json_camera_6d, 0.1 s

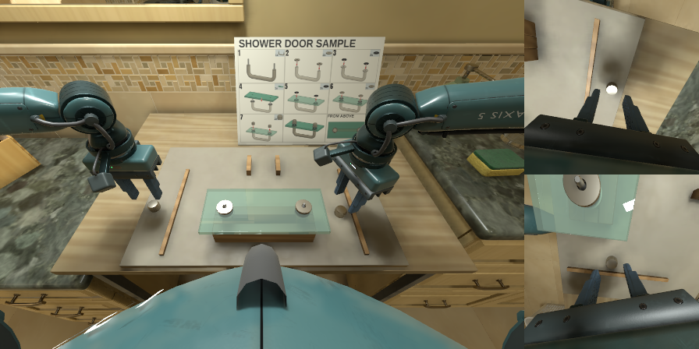R 183 51 462, 0 68 74, -35 -69 63, 42. L -256 41 471, 0 67 74, -100 0 0, 41. Base. Head 0 48. Camera 451, 0 -67 -74
{"right": {"position": [0.183, 0.051, 0.462], "rotation": [-0.938, 0.255, -0.236, -0.347, -0.691, 0.634], "gripper": 0.042}, "left": {"position": [-0.256, 0.041, 0.471], "rotation": [-0.003, 0.741, -0.671, -1.000, -0.002, 0.002], "gripper": 0.041}, "base": [0.000, 0.000, 0.000], "head": [-0.002, 0.836]}

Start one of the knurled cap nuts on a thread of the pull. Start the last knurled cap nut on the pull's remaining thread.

{"right": {"position": [0.183, 0.058, 0.469], "rotation": [-0.937, 0.256, -0.237, -0.348, -0.690, 0.634], "gripper": 0.042}, "left": {"position": [-0.257, 0.047, 0.480], "rotation": [-0.002, 0.741, -0.672, -1.000, -0.002, 0.001], "gripper": 0.041}, "base": [0.000, 0.000, 0.000], "head": [-0.002, 0.836]}
